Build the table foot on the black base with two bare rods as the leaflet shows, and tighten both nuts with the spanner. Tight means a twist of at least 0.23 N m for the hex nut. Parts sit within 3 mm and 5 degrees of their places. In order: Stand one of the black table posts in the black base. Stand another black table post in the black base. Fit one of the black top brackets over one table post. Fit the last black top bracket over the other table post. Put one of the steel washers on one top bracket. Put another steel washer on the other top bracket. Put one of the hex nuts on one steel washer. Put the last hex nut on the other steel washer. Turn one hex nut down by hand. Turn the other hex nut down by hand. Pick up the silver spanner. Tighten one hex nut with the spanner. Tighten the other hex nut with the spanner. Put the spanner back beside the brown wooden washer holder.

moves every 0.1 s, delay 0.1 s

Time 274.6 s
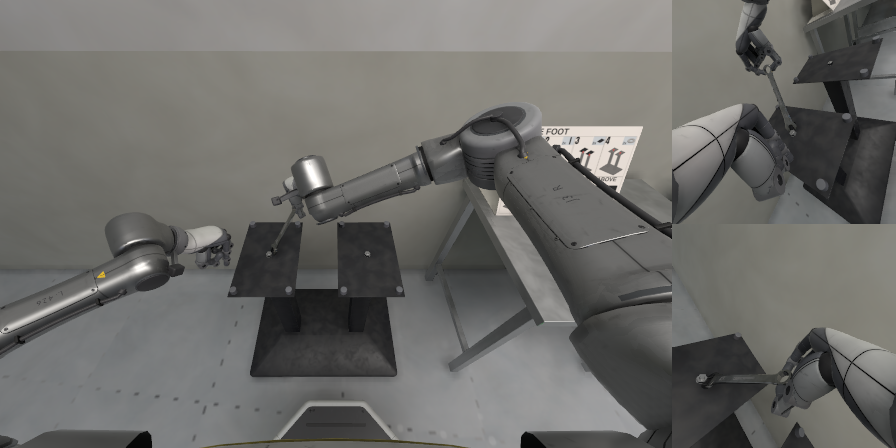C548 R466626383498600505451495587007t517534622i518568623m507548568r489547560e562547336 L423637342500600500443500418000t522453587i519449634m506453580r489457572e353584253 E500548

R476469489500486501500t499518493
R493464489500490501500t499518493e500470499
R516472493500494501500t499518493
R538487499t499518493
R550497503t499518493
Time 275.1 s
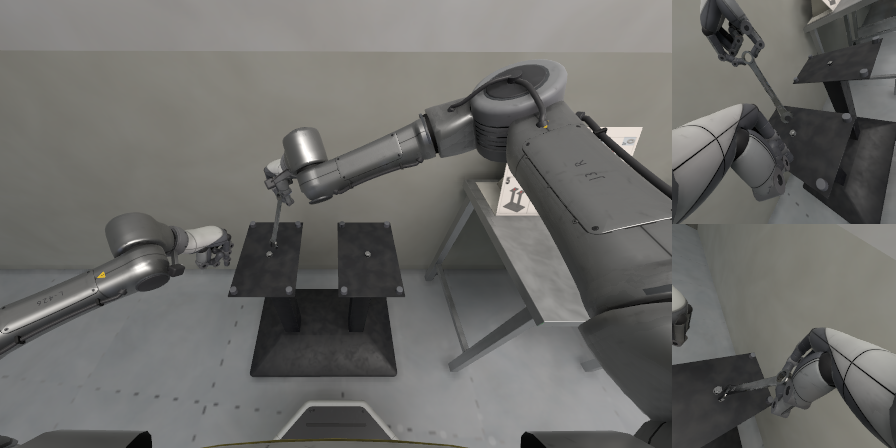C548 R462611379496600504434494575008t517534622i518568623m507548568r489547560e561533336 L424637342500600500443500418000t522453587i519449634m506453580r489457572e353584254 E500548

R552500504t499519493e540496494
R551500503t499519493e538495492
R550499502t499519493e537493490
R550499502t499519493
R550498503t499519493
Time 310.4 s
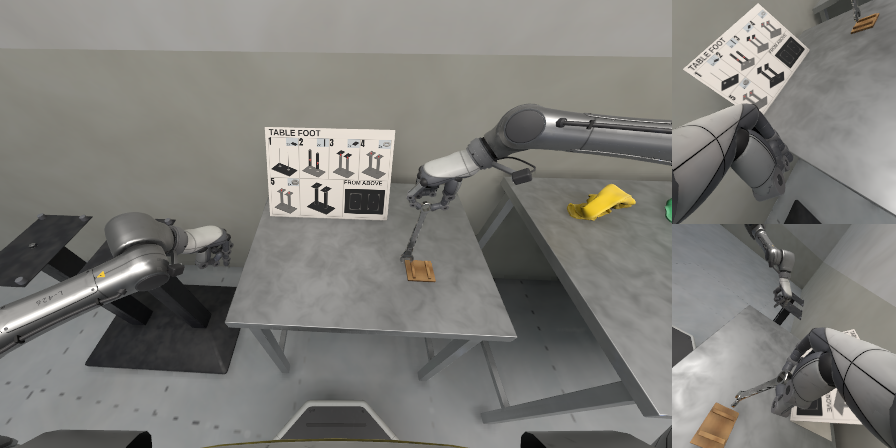C548 R551599357494600500401494511008t517535622i518569624m507548568r489547560e633531293 L423636342500600500443500418000t522453587i519449634m506453580r489457572e349584254 E500548

Rt510518493 B500457501
Rt510518493 B500460501
Rt510518493 B500465501
Rt510518493 B500470501
Rt510518493 B500474501
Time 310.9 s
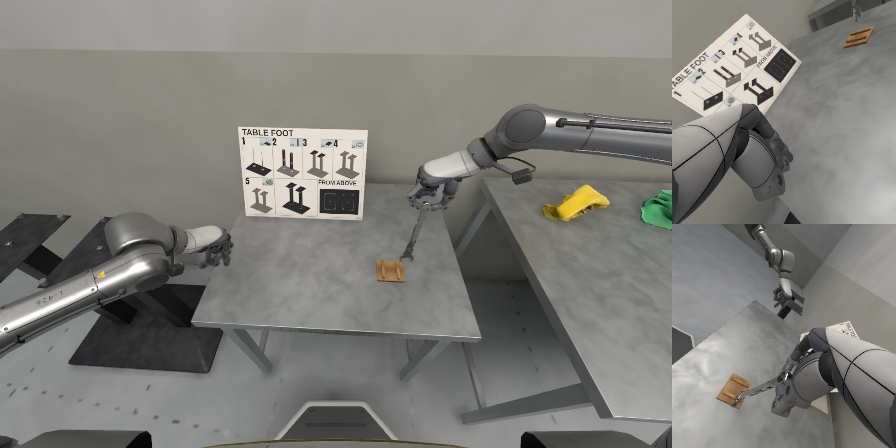C548 R551599357494600500401494511008t517535622i518569624m507548568r489547560e634531293 L423636342500600500443500418000t522453587i519449634m506453580r489457572e350584254 E500548

Rt510518493 B500479501
Rt510518493 B500484501
Rt510518493 B500489501
Rt510518493 B500493500
Rt510518493
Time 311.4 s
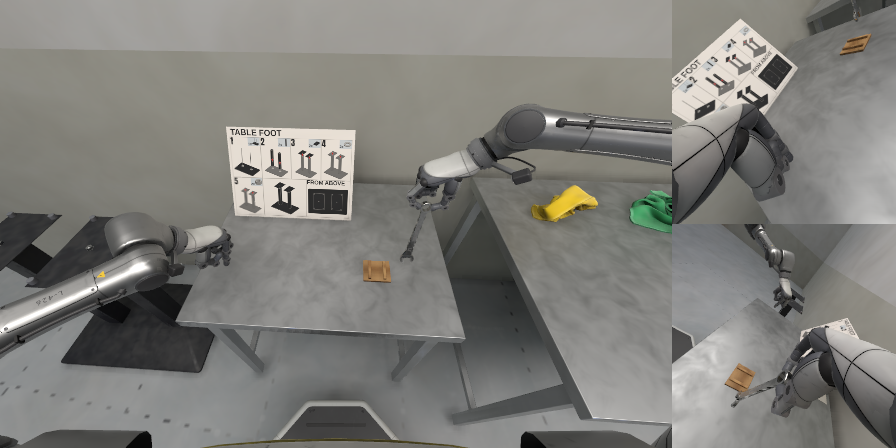C548 R551599357494600500401494511008t517535622i518569624m507548568r489547560e635531293 L423636342500600500443500418000t522453587i519449634m506453580r489457572e351584254 E500548

Rt510518493
Rt510518493
Rt510518493
Rt510518493
Rt510518493
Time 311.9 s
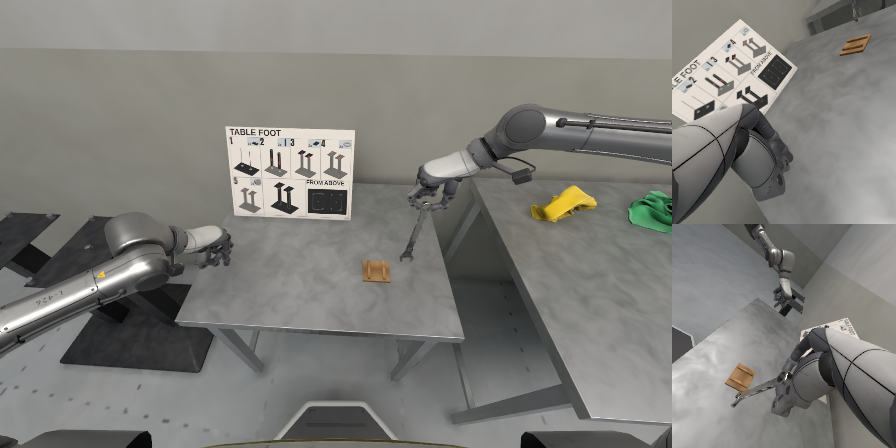C548 R551599357494600500401494511008t517535622i518569624m507548568r489547560e636531293 L423636342500600500443500418000t522453587i519449634m506453580r489457572e352584254 E500548

Rt510518493
Rt510518493
Rt510518493
Rt510518493
R499501495t510518493
R495505486t510518493
R492512478t510518493
R491521477500499500500t510518493
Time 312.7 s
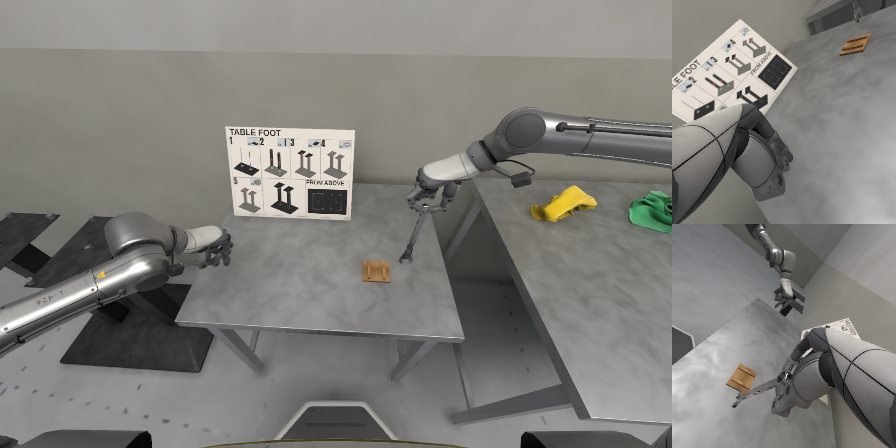C548 R550600354494600500401494511008t517535622i518569624m507548568r489547560e637531292 L423636342500600500443500418000t522453587i519449634m506453580r489457572e352584253 E500548

R493525489t510518493
R497520514t510518493
R500514534t510518493e486513522
R501514541t510518493e482514526
R501517540t510518494
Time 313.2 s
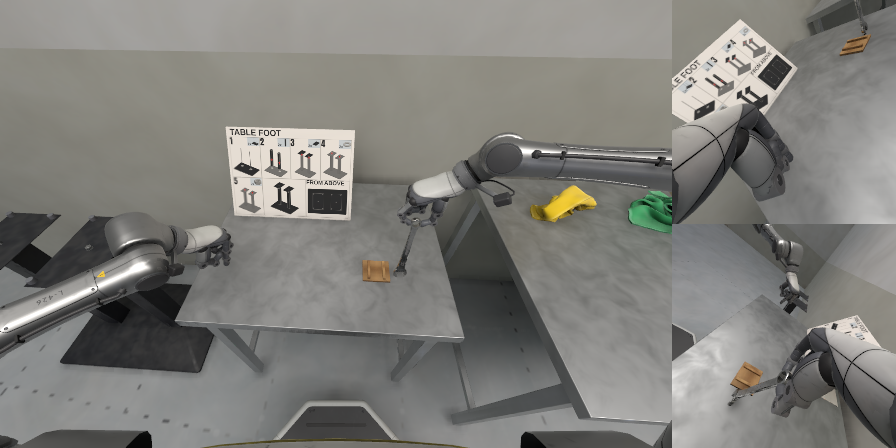C548 R547610356494600500401494510008t517535622i518569623m507548568r489547560e634537297 L423636343500600500443500418000t522453587i519449634m506453580r489457572e352584254 E500548

R501521538t510518494
R502525536t510518494
R502527534t510518494
R501529531t510518494e478522519
R501532527t510518494i503482491e476524519
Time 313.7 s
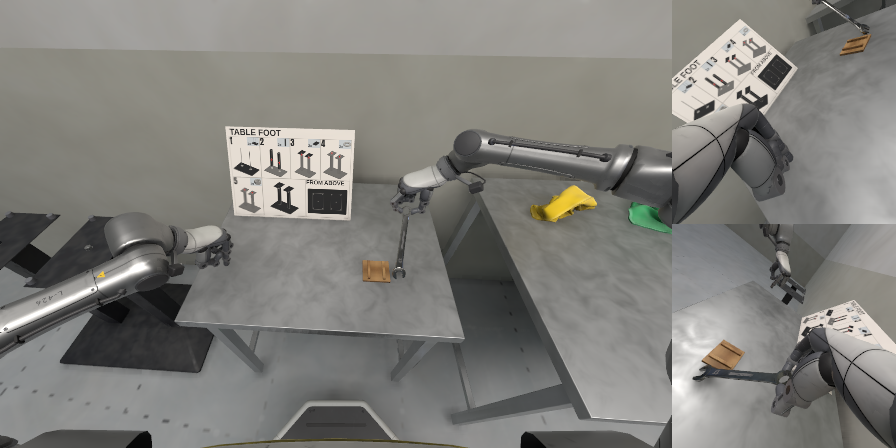C548 R548623377494600499401494510007t517535622i518568623m507548568r489547560e624549309 L423636342500600500443500418000t522453587i519449634m506453580r489457572e352584253 E500548

R501535524t510518493e476526516
R501537520t509517493e476528514
R501539516t509517493e477529510
R501540512t509517494e477529508
R501538508t509517494e478526506
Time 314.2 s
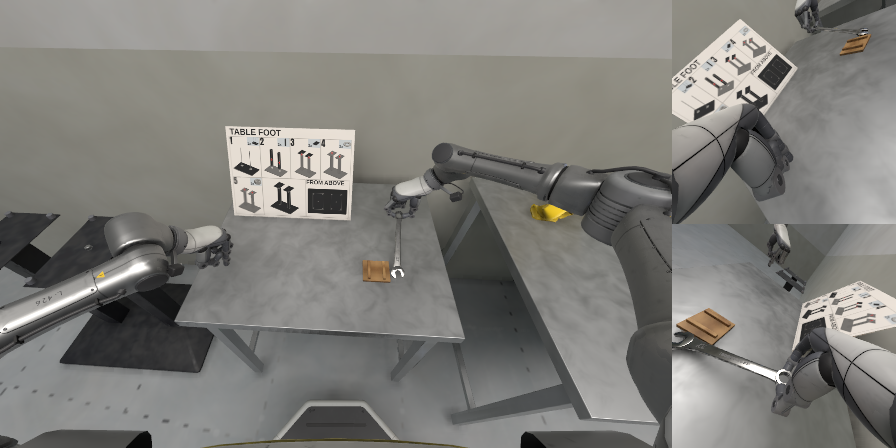C548 R548643390494600499401494510006t517535622i518568623m507548568r489547560e611563317 L423636342500600500443500418000t522453587i519449634m506453580r489457572e352584253 E500548

R501531504t509517494e482521505
R501520502t509517494
R501509500t509517494
Rt509517494
Rt509517493
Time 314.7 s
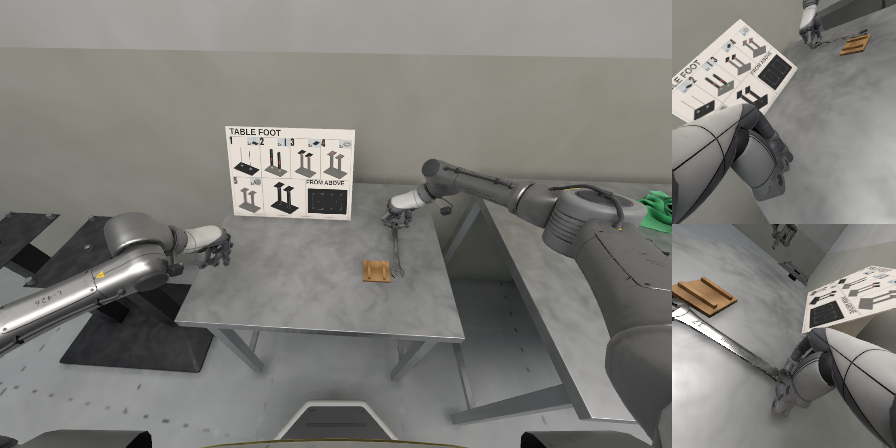C548 R548657393494600500401494510007t517535622i518569623m507548568r489547560e604572319 L423636342500600500443500418000t522453587i519449634m506453580r489457572e352584253 E500548

R500499499t509517494
Rt506510497i502489495
Rt501502500i500498500
Rt500499500i500500501
Ri500500499
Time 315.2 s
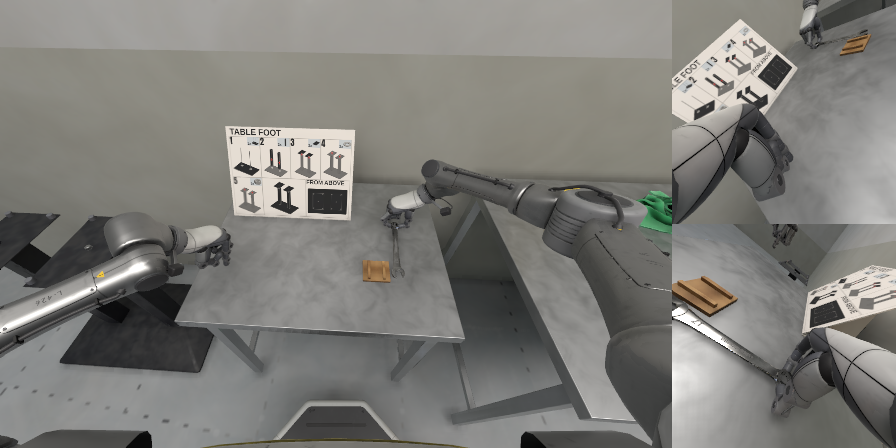C548 R548657393495600500401495510009t517534622i518570624m507548568r489547560e604572319 L423636342500600500443500418000t522453587i519449634m506453580r489457572e352584253 E500548

Ri500500499
Rt500499500i500500499
Rt500496500i500503500
Rt498490500i499507500m500499505r500498504
Rt498486500i499511500m500498508r500499505
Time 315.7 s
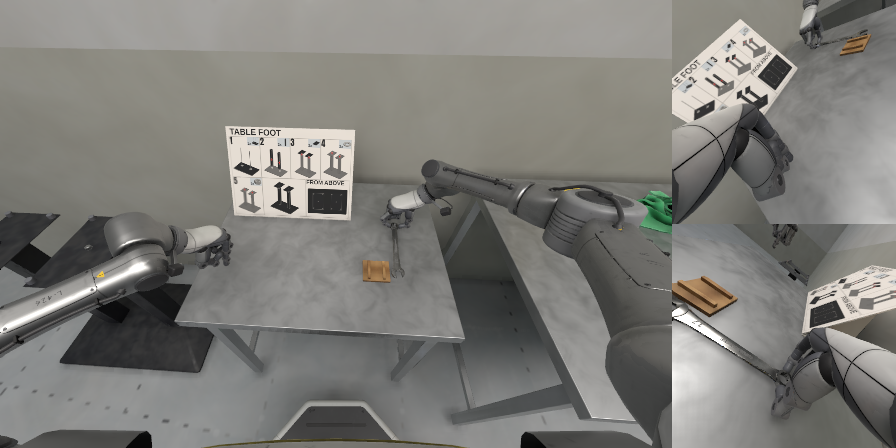C548 R548657393495600500401495510012t517532622i518572623m507548568r489547560e604572319 L423636342500600500443500418000t522453587i519449634m506453580r489457572e352584253 E500548

Rt498487500i499507500m500498508r500499506
Rt499490500i500502500m500500506r500499506
Ri500499500m500501504
Rm500501503r500498504
Rt500499501r500499502
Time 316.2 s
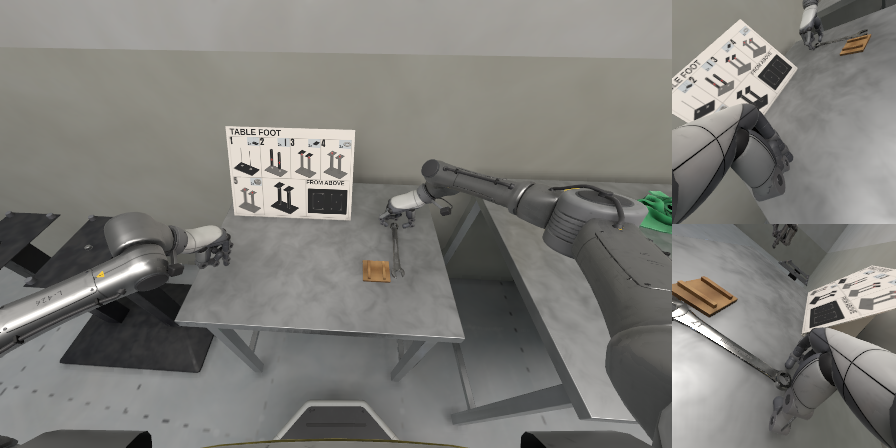C548 R548657393495600500401495510031t514517621i517581624m507547578r489545569e604572319 L423636342500600500443500418000t522453587i519449634m506453580r489457572e352584253 E500548

Rt500500501
Rt500501501e498515495
Rt500502501e498525491
Rt500503501e496528490
R500500499t500503501e493528491
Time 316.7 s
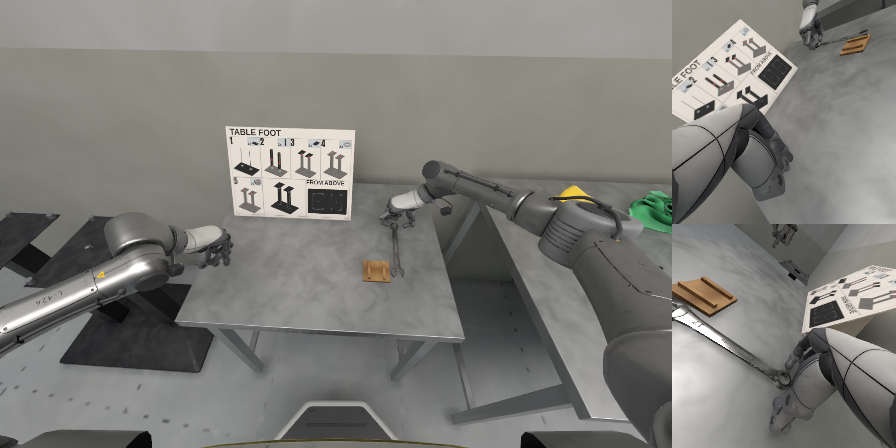C548 R548657393495600500401495510030t514518622i517580624m507547580r489543571e604577317 L423636342500600500443500418000t522453587i519449634m506453580r489457572e352584253 E500548

Rt501503501e491528491
R499499499e489526492
R500486498501501500500t500502500e497517492
R501469496501502500500e509502493
R504465487500509499500
